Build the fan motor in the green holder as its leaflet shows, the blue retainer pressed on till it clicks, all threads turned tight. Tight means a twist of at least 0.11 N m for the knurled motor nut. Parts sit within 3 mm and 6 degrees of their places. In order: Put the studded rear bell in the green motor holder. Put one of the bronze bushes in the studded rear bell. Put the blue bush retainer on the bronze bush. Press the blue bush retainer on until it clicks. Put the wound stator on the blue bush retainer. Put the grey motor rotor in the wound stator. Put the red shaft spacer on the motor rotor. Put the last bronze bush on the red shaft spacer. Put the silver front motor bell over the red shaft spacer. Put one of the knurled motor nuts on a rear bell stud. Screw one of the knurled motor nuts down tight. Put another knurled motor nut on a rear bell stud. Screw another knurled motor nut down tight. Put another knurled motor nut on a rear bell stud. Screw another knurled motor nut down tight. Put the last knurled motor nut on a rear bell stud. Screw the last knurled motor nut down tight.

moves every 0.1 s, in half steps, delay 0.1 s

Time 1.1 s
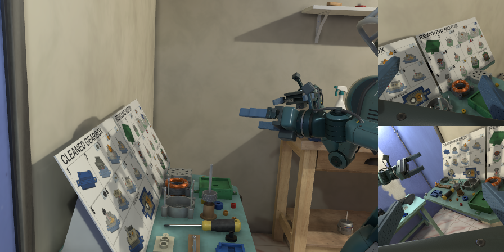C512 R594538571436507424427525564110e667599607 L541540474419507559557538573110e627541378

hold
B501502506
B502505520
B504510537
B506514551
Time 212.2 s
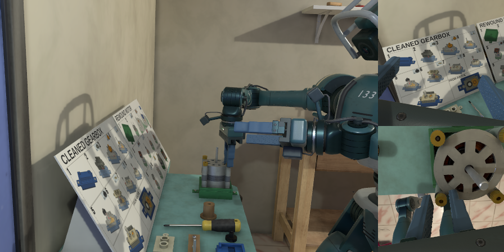C512 R536587519500600501473499596024e562539589 L529540428407507536536538585110e635540357

R500500500498388500500
R500500500498386500500
R500500500500386500500
R500500500500388500500e500494500
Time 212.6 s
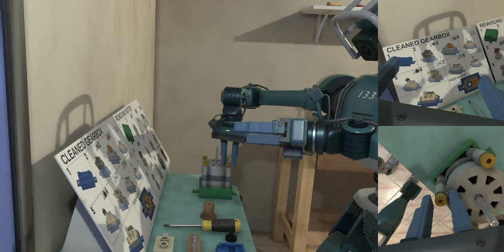C512 R536587519500600500410500543024e562538589 L529540428407507536536538585110e635540357

R500498500500388500500
R500498500500386500500
R500500500500386500500
R500500500500386500500
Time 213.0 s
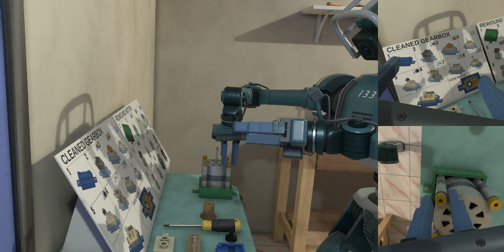C512 R536586519500600501409500459024e562538589 L529540428407507536536538585110e635540357

R500500500500386500500
R500500500500388500500e500490502
R500500500500386500500
R500500500500386500500
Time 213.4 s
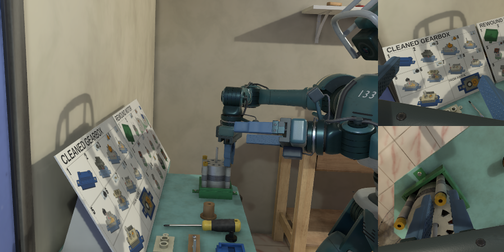C512 R536586519500600501471500404024e562537589 L529540428407507536536538585110e635540357

R500500500500386500500
R500500500500386500500
R500500500500402500485
R500500500500482500500
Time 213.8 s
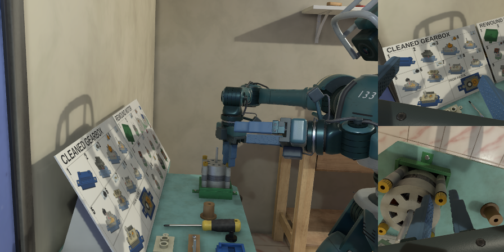C512 R536586519500600501544501410024e562537589 L529540428407507536536538585110e635540357

R500500500500568500500
R500500500500606500500
R500500500500614500500
R500500500500614500500e500494500
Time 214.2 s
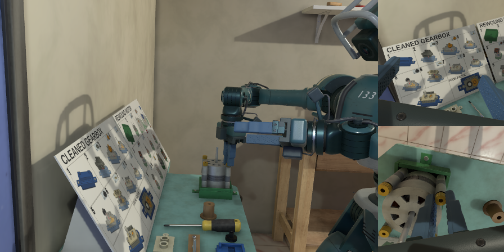C512 R536586519499600501529501404015e562537589 L529540428407507536536538585110e635540357

R500500500500614500500
R500500500500612500500
R500498500500614500500
R500498500500614500500
